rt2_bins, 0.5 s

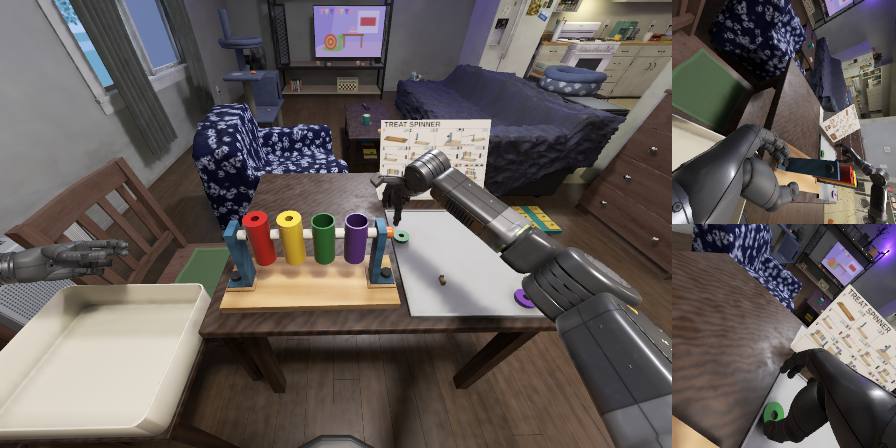R 682 -163 129, 0 0 -100, 99 11 0, 70, tips 15 4 124, 24 89 126, 7 89 126, -10 40 66, -22 39 60. L 462 473 200, 1 -100 0, -82 -1 57, 34, tips 15 -22 124, 23 -72 126, 6 -72 125, -10 -40 66, -21 -39 59. Base. Head 0 36. Camera 128 2 579, 74 0 -67, 0 -100 0

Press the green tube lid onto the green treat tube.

0 132 93 88 128 129 114 69 128 128 128 128 128 128 128 128 128 128 128 128 128 128 128 128 128 128 128 128 128 164 128 128 128 128 128 128 128 128 128 128 128 128 128 128 128 128 128 128 128 128
